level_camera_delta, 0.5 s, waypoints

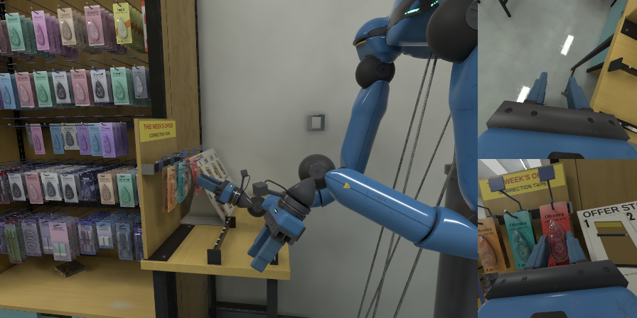R -138 210 931, -89 -42 17, 19 -1 98, 36. L 34 292 524, -57 82 -5, -9 0 100, 40. Base. Camera 410, 0 14 99, 100 2 0

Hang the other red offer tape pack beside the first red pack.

R486503502501500508464 L500500500 B500500500
